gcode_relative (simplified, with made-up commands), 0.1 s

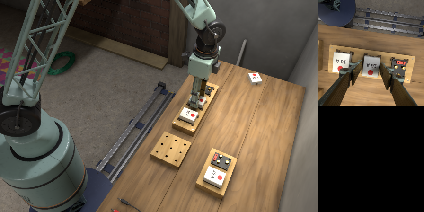R 508 -473 75, 0 0 -100, 100 1 0, 60. Base. Camera -238 -691 886, 58 32 -75, 48 -88 0

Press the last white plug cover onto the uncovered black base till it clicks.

G91 G1 X2.3 Y-1.1 Z5.9 A0.0 B0.0 C-0.2 S60.0
